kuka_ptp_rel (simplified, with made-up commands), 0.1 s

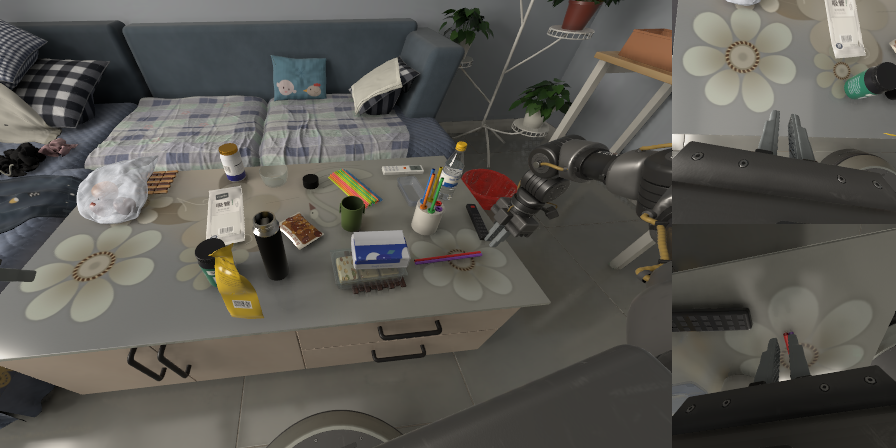R joints 89 64 -116 60 -65 25 7, 481 -616 506, 3 21 -98, -99 13 0, 13. L joints 111 70 -109 106 -60 -1 -74, 560 447 685, 47 -18 -87, -35 -94 0, 14. Torso joints 401. Base. Camera 127 -24 1098, 67 -21 -71, -30 -95 0

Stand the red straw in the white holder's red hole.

R: PTP_REL {A1 -0.94, A2 -0.10, A3 0.21, A4 -0.18, A5 0.77, A6 0.02, A7 0.43}
